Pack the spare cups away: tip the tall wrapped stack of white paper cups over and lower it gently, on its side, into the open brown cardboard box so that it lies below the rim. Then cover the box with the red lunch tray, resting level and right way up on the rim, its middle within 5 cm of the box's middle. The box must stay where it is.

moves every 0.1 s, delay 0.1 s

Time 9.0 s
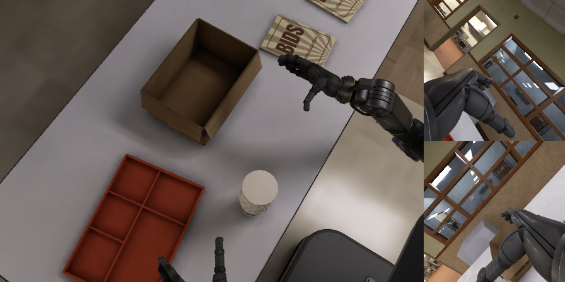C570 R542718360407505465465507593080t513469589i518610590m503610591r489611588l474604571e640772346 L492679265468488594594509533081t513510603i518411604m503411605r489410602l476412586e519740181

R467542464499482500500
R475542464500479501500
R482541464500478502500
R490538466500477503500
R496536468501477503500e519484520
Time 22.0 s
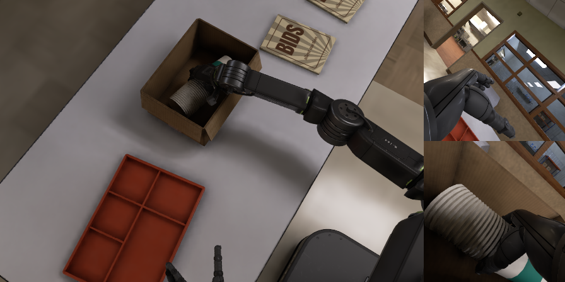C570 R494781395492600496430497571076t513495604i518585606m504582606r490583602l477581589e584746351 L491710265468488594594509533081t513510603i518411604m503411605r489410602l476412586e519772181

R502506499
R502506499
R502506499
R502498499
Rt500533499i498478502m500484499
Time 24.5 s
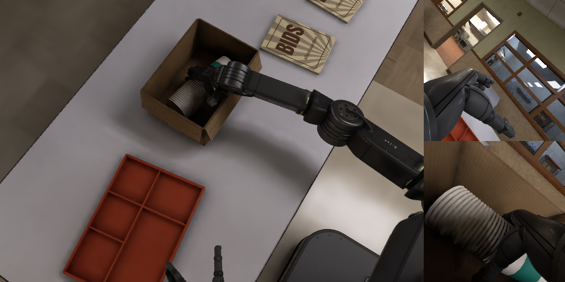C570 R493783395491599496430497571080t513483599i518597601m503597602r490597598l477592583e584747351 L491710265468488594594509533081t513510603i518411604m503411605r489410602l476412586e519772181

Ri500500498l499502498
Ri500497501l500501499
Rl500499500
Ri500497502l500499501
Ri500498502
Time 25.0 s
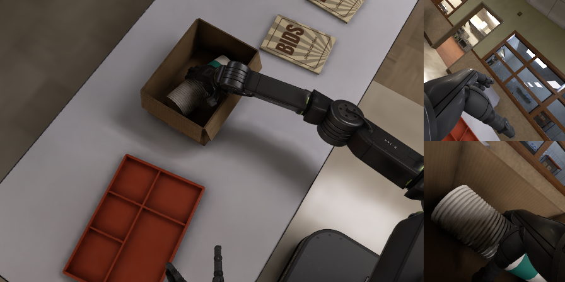C570 R493783395491599496430497571080t513483599i518597599m503597602r490597598l476594581e584747351 L491710265468488594594509533081t513510603i518411604m503411605r489410602l476412586e519772181

R502498499i500498502 L501497500
R502494499e499494499 L501493500e500494501
R502486499i500497501e499486499 L501485500e500487501
R502477500e499478499 L502477500e500479501
R502469500e498472498 L502470500e498473503
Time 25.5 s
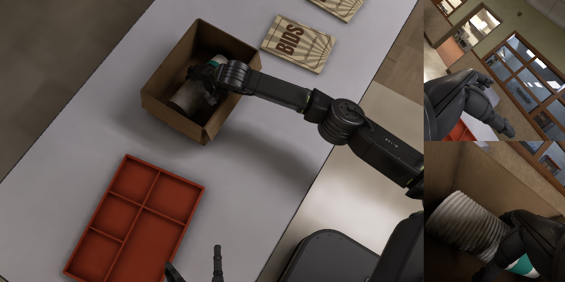C570 R493779395491599496430497571080t513483599i518594601m503597602r490597598l476594581e584743351 L491706265468488594594509533081t513510603i518411604m503411605r489410602l476412586e518768181

R502468500i500501499e498471498 L502468500e497472503
R502470499i500502499e498472498 L501470500e498473503
R502472499e498474498 L501472500e499474501
R502473499e498474498 L501473500e500475501
R502473499e498474498 L502473500e500474500
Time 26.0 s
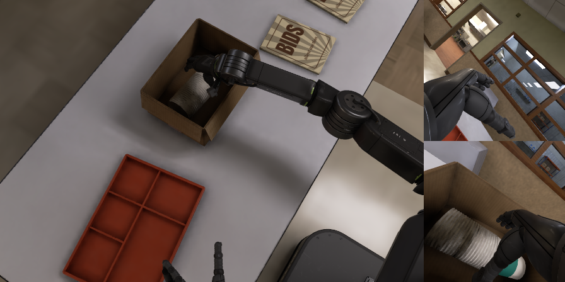C570 R493768395491599496430497571080t513483599i518596600m503597602r490597598l476594581e584734351 L491695266468488594594509533081t513510603i518411604m503411605r489410602l476412586e518758181

R502473499e498474498 L502473499e500475501
R502474499e498474498 L502474500e500476501
R502474500e498474498 L501474500e500476501
R502475500e498474498 L501475500e501476500
R502474500e499474498 L501474500e501475500
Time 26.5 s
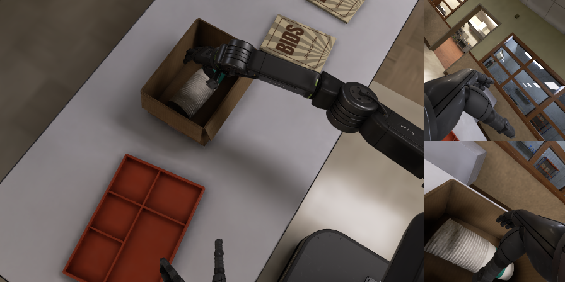C570 R493756395491599496430497571080t513483599i518596600m503597602r490597598l476594581e584721351 L491683266468488594594509533081t513510603i518411604m503411605r489410602l476412586e518746182

R502476499e499475499 L502476499e502476498
R502481499e499479499 L502481500e503480498
L502489500e503488498
hold
hold
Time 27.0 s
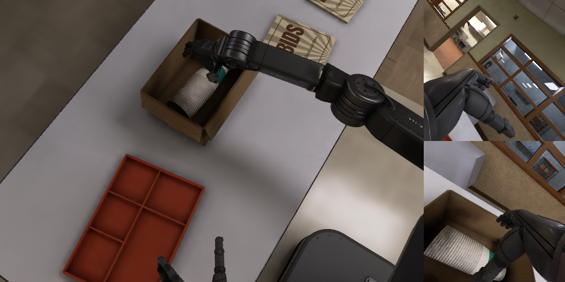C570 R493750395491599496430497571080t513483599i518596600m503597602r490597598l476594581e584713351 L492677265468488594594509533081t513510603i518411604m503411605r489410602l476412586e519738180

hold
hold
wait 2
Rt500502501i500498501m501499500r500493502l500499501
Rt500504503i501496503m501497502r500465500l501482508
Rt500506503i502494504m502494503r501441480l504453502
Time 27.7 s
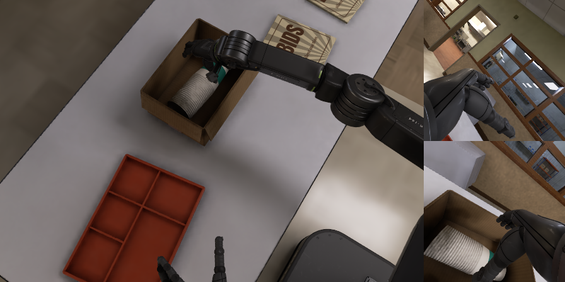C570 R493750395491599496430497571080t513483600i518595601m503596602r490593600l476593582e584713351 L491677265468488594594509533081t513510603i518411604m503411605r489410602l476412586e519738180

Rt500505503m502494503r502447459l506442479
Rr501471461l504460463
Rl502484469
Rl500499484
Rl500500495
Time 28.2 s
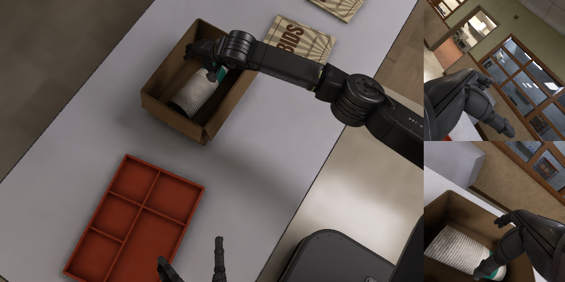C570 R493750395491599496430497571080t513489603i520589604m506590605r491533559l482533553e584713351 L491677265468488594594509533081t513510603i518411604m503411605r489410602l476412586e519738180

R501497490501498503500t500510501i500495501m500494500r501501496l501500497
R500493474503496508500t500516501i500489501m500488500
R500489456506494512500t500515501i500488501m500487500
R501487442508492516500t500512500i500488500m500488500
R500485433509491518500t500513500i500489500m500488500e528523518
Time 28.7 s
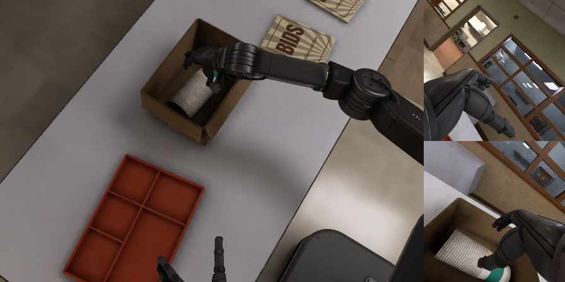C570 R492747384480598501427484567058t513506605i520576606m505576605r492534555l482533550e593719359 L492677266468488594594509533081t513510603i518411604m503411605r489410602l476412586e519738180

R499485429509490520500t500513500i500489500m500488500e519524510
R497487427509490519500t500506500i500489500m500488500
R495490427509490517500t500504500i500495500m500495500
R493495427508489514500t500502500i500495500m500495500
R491501428507489511500t500509498i500496499m500497499l500500499
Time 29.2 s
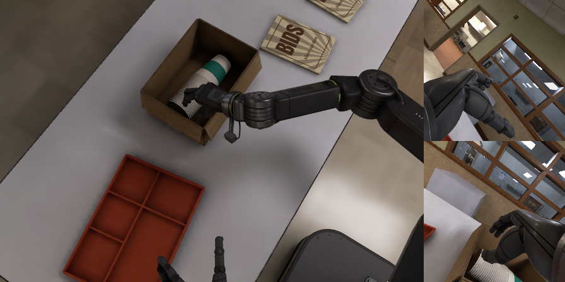C570 R489742354456589510426457552033t513517605i520563606m505562605r492534555l482533550e597727361 L492677266468488594594509533081t513510603i518411604m503411605r489410602l476412586e519738181

R489507430506489508500t500501500i500497500m500498500l500501500e484504486
R488514431505489504500t500507499i500495499m500496499e477488485
R486521434504490500500t501515496i499491498m500492498r500500498l500500498e472482481
R485526437504490496500t500498500i500501500m500501500r499500500l500499500
R484531440503491493500m500503501
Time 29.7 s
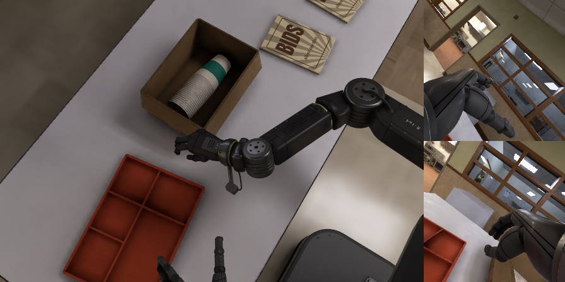C570 R483747329449585510423450539013t513529602i519555604m505555603r492534554l482533549e591726356 L491677265468488594594509533081t513510603i518411604m503411605r489410602l476412586e518738181

R483534442502491490500l500500501
R483537444502491489500m500502501r500500501
R483538444502491488500
R483540447502491489500e472503452
R484541450502492489500e475500450
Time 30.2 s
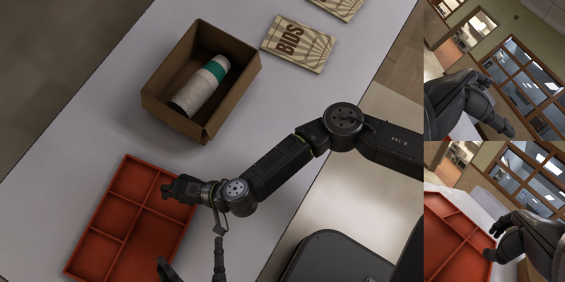C570 R476762305461592507412461526028t513519604i520560605m505560605r491534555l482533550e578727340 L491677265468488594594509533081t513510603i518411604m503411605r489410602l476412586e518738181

R488540462501494492500
R494536477
R498528490500498498500
hold
hold
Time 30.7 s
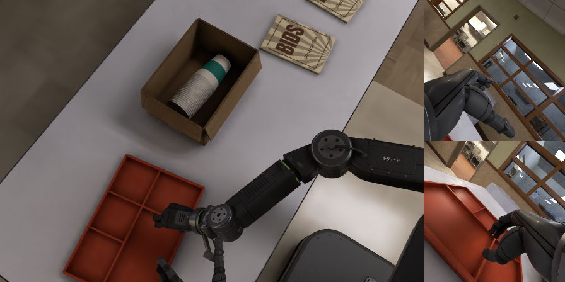C570 R471778292469595506407469520028t513519604i520560605m505560605r491534556l482533550e571729325 L491677265468488594594509533081t513510603i518411604m503411605r489410602l476412586e518738181

hold
R502500500
hold
R502501501
R501508502500501500500
R501517503
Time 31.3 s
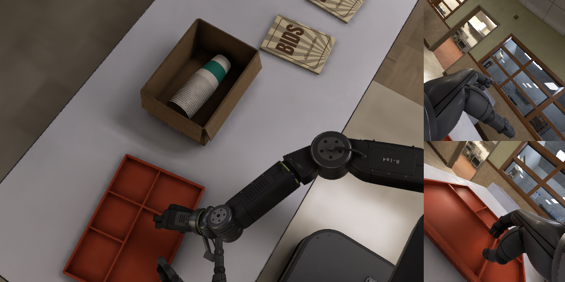C570 R471779292469595506407469519028t513519604i520560605m505560605r491534556l482533550e571730324 L491677265468488594594509533081t513510603i518411604m503411605r489410602l476412586e518738181

R503523503
R507523503
R515516502
R523508502
R529502501
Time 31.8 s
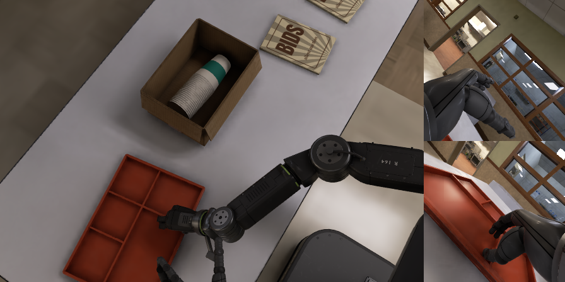C570 R474787293469595506407469520028t513520604i520560605m505560605r491534556l482533550e572734324 L491677265468488594594509533081t513510603i518411604m503411605r489410602l476412586e518738181

R532501501t500498501
R532500501
R532500501
R532500500t499497500e509496520
R532500500500500499500e506490518
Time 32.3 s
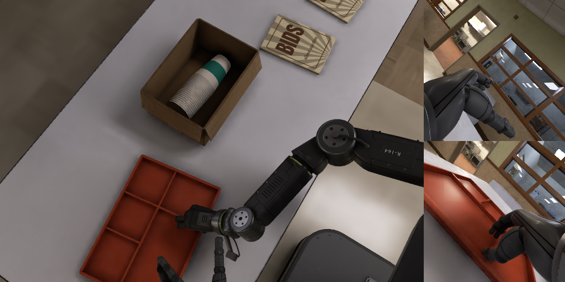C570 R486788293469595506407468520028t513520605i520560605m505560605r491534556l482533550e577736334 L491677265468488594594509533081t513510603i518411604m503411605r489410602l476412586e518738181

R531500500e504484517
R531500501e503480516
R530500501e502479514
R527498501t500498501e501480511
R514486501e498479506
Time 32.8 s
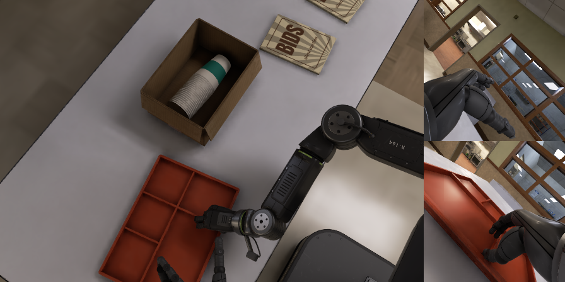C570 R499788293469595506407469520029t512518604i520560605m505560605r491534556l482533550e579730341 L491677265468488594594509533081t513510603i518411604m503411605r489410602l476412586e518738181

R497474501499501498500
R475474501495505495500t500501500
R458483501491508491500
R447494502488511488500
R443499502487512488500e478510453
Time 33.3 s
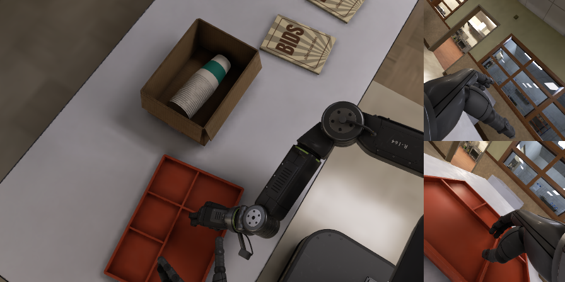C570 R492781294476597502407477527030t512518605i520560605m505560605r491534556l482533550e577722340 L491677265468488594594509533081t513510603i518411604m503411605r489410602l476412586e519738181

R449501502488511489500e483520450
R461502502489509491500e486520452
R477502502493506495500e491513466
hold
hold
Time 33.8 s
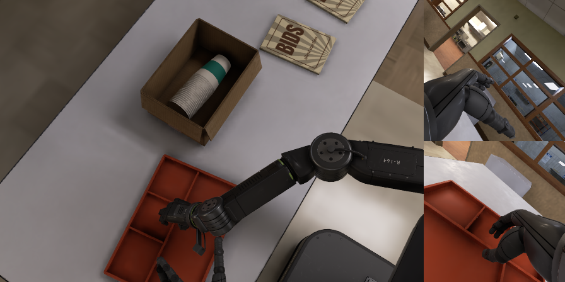C570 R475782294490599489409495541030t512518605i520560605m505560605r491534556l482533550e569727322 L491677265468488594594509533081t513510603i518411604m503411605r489410602l476412586e518738181

hold
hold
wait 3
R501499502
hold
hold
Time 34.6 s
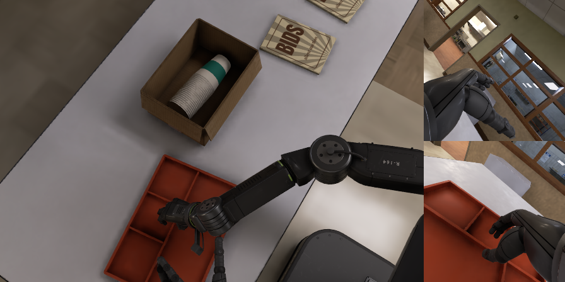C570 R474782294489599489409495542030t512518605i520560605m505560605r491534556l482533550e569727321 L491677265468488594594509533081t513510603i518411604m503411605r489410602l476412586e518738181

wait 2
R502500500
R501502499
R501505499
R500506498
R500506499500501500500
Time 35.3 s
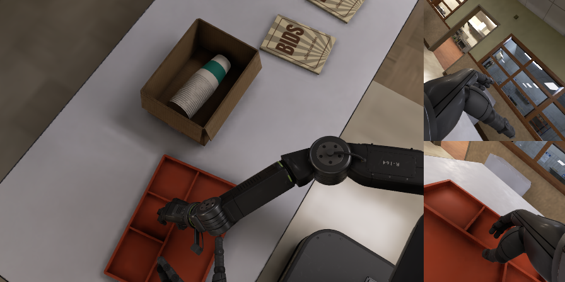C570 R474783294489599489409495542030t512518605i520560605m505560605r491534556l482533550e569728320 L491677265468488594594509533081t513510603i518411604m503411605r489410602l476412586e518738181

R500506499
R501506499
R501506499
R502506499
R502506500
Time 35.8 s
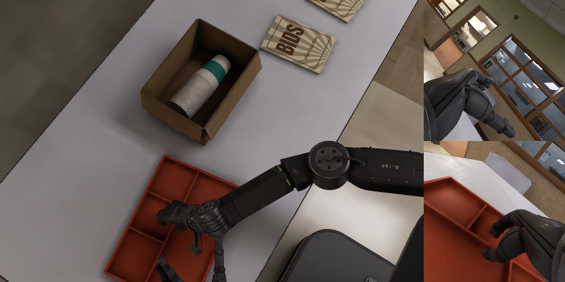C570 R473786294489599489410495543030t512518605i520560605m505560605r491534556l482533550e569729318 L491677265468488594594509533081t513510603i518411604m503411605r489410602l476412586e518738181

R502507500
R502507501
R502507501
R502506501
R502506500
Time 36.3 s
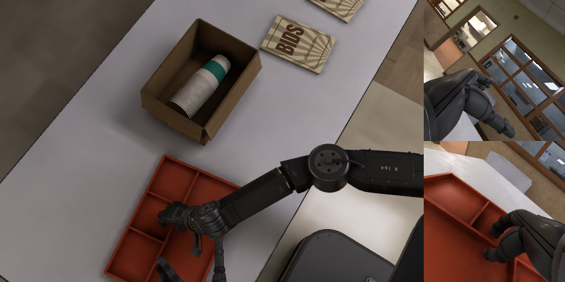C570 R474789294490599489410495543030t512518605i520560605m505560605r491534556l482533550e569731317 L491677265468488594594509533081t513510603i518411604m503411605r489410602l476412586e518738181

R501506500
R502499500
Rt501500500
hold
hold
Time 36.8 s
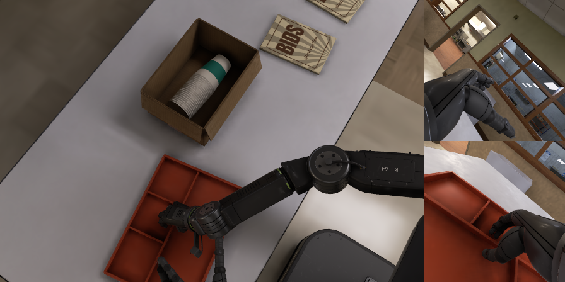C570 R474790293490599489410495543029t512518605i520560605m505560605r491534556l482533550e569731316 L491677265468488594594509533081t513510603i518411604m503411605r489410602l476412586e518738181

hold
Rt501500499
R501499500t500505500i500497500m500496500
Ri500496500m500495500
Ri500496500m500495500
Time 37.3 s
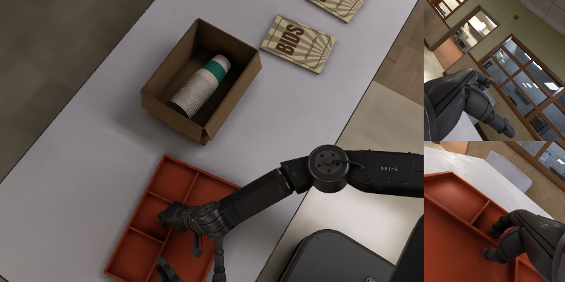C570 R474790293490599490410495543026t513520604i520559605m505558605r491534556l482533550e569731316 L491677265468488594594509533081t513510603i518411604m503411605r489410602l476412586e518738181

Rt500505500i500496500m500495500
Rt500505500i500496500m500495500
Rt500505500i500496500m500495500
Rt500505500i500495500m500495500
Rt500505500i500495500m500495500
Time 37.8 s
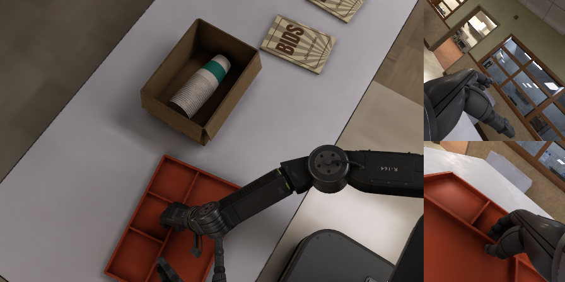C570 R474790293489599490410495543011t513527605i520553605m505551605r491534556l482533550e569731316 L491677265468488594594509533081t513510603i518411604m503411605r489410602l476412586e518738181

Rt500505500i500495500m500495500
Rt500505500i500495500m500499500
Rt500505500i500495500
Rt500504499i500498500m500497499
Rt502519492i498491496m499488495r500500498l500500499
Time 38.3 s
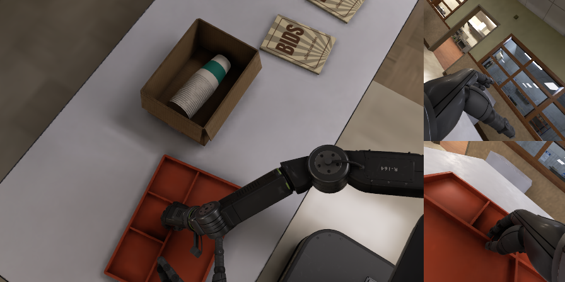C570 R474790293489599490410495543003t513532605i520547606m506548606r491534556l482533550e569731316 L491677265468488594594509533081t513510603i518411604m503411605r489410602l476412586e518738181

Rt504532481i496484492m498482490l501500498
Rt506538474i495480489m498479487r500500497
Rl501500498
Rt506538475i497480489m498479487r500500498l501500498
Rr500500498
Rr500500498l500500498
hold
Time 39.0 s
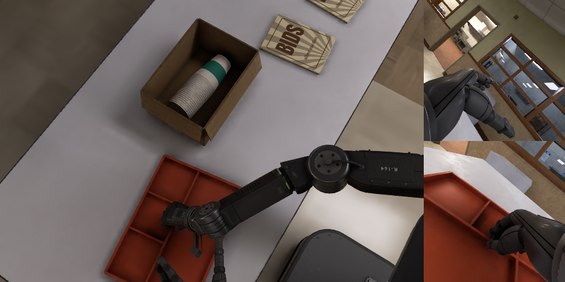C570 R473790293489599490410495543000t513534604i520546605m505546605r492533551l483533546e569731316 L491677265468488594594509533081t513510603i518411604m503411605r489410602l476412586e518738181

Ri495481490r500500498l500500498
R502494501
R502486501
R502475501r500501498l500501499
R502464501
R502454504
R502447508
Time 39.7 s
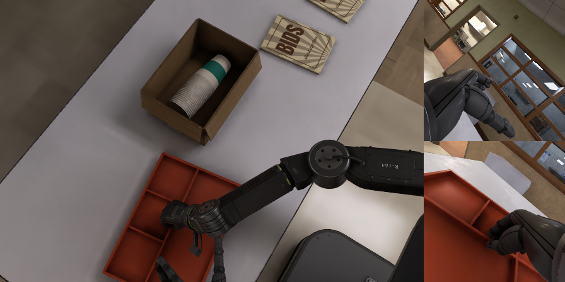C570 R473784294489599490410495543000t513534604i520546605m505546606r492534548l482534544e568728319 L491677265468488594594509533081t513510603i518411604m503411605r489410602l476412586e518738181

R501443512
R501441514
R502441517
R503442520
R504445526500501500500
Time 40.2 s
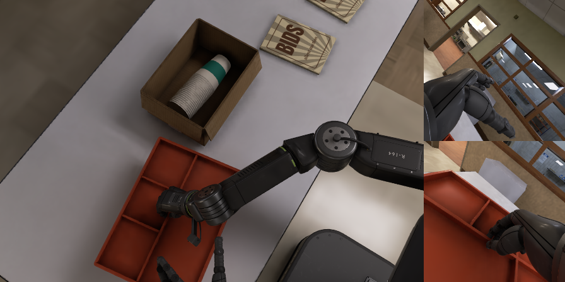C570 R473759299489599490410495543000t513534604i520546605m505546606r492534548l482534544e569714327 L491677265468488594594509533081t513510603i518411604m503411605r489410602l476412586e518738181

R505450533500502500500e507471517
R508458541500502500500e510475522
R510467548500503500500
R512478553500503499500
R513486556500503500500
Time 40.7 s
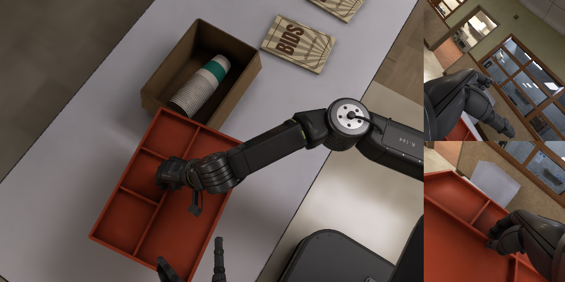C570 R475742312489599490411494545000t513534604i520546605m505546606r492534548l482534544e572705335 L491677265468488594594509533081t513510603i518411604m503411605r489410602l476412586e519738181

R514493557500503500500
R514496558500504500500
R515499558
R515499558500504500500
R514500558500503500500t507538474i495480489r500501499l500501499
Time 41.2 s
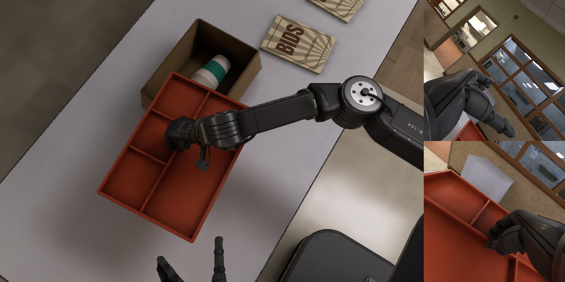C570 R481740338489599490413495549000t513534604i520546605m505546606r492534548l482534544e582705349 L491677265468488594594509533081t513510603i518411604m503411605r489410602l476412586e519738181

R514501558500503500500
R514503558500503500500
R514504558500503500500
R514506558500503500500t506538475r499501500
R515507558
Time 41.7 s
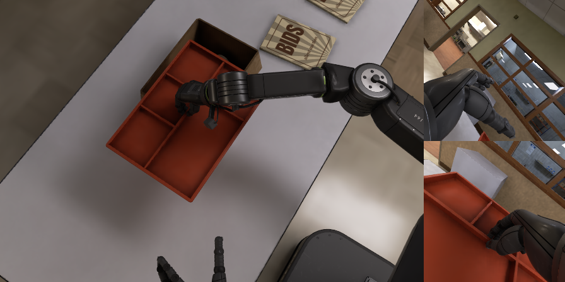C570 R486741360488599491415495553000t513534604i519546605m505545605r492535547l482535543e587706354 L491677265468488594594509533081t513510603i518411604m503411605r489410602l476412586e519738180

R514509556500502500500
R514509556
R513510552501502500500
R512510547
R510508538
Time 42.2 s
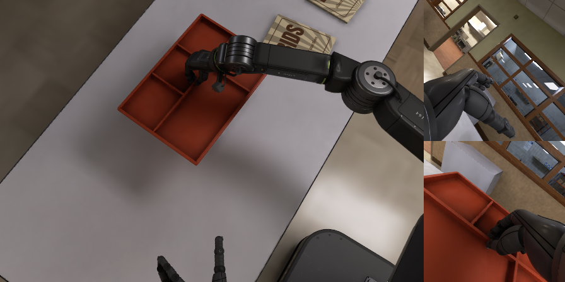C570 R491745384489599491417496555000t513534604i519546605m505545605r491536547l482535543e589708356 L491677266468488594594509533081t513510603i518411604m503411605r489410602l476412586e519738181

R508505530
R506502519
R505501508500501500500
R503499501
hold
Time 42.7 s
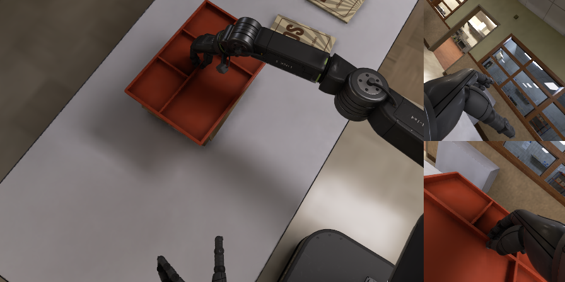C570 R493748396489599491417496556000t513534604i519546605m505545605r491536547l482535543e585709352 L491677266468488594594509533081t513510603i518411604m503411605r489410602l476412586e519738181

hold
hold
hold
R503501498
R503503497500499500500
R503505497500498500500
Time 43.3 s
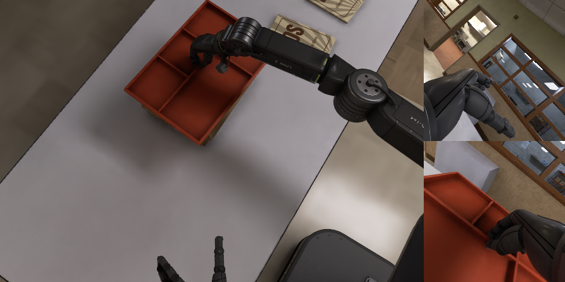C570 R493748396489599491417496556000t513534604i519546605m505545605r491536547l482535543e584709352 L491677266468488594594509533081t513510603i518411604m503411605r489410602l476412586e519738181

R503505497
R503506498500498501500
R503506498
R504506498
R503505498
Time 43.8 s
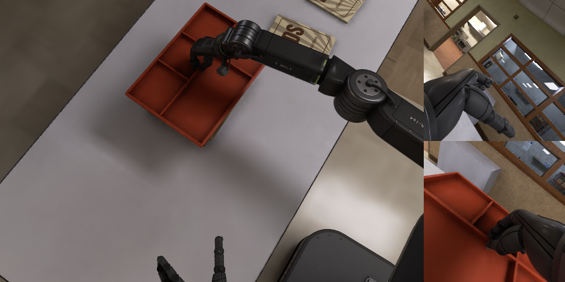C570 R493752396488599491416495554000t513534604i519546605m505545605r491536547l482535543e585711353 L491677266468488594594509533081t513510603i518411604m503411605r489410602l476412586e519738181

R503505498t505538475m499481488
R503505498
R503506498
R503506499
R503506499
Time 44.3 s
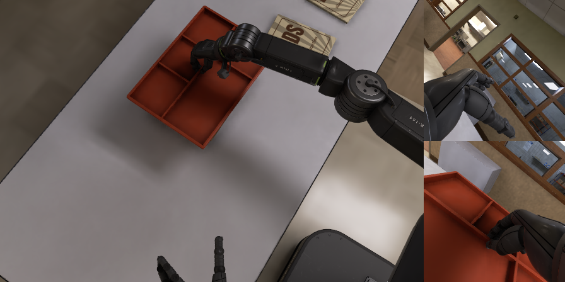C570 R494755396488599491416495554000t513534604i519546605m505545605r491536547l482535543e586713353 L491677266468488594594509533081t513510603i518411604m503411605r489410602l476412586e519738181

R503506498
R502498499
R502498499
hold
hold
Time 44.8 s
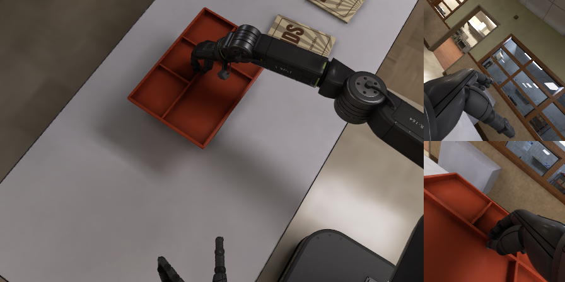C570 R494755396488599491416495554000t513534604i519546605m505545605r491536547l482535543e585713352 L492677265468488594594509533081t513510603i518411604m503411605r489410602l476412586e519738181

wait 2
Rt502530483i497484492m499485491
R503498499t500511496i499494498m500495498
Rt500499500i500501500m500501500
R503497498t500499500
Rt500499500i499502500m499502500
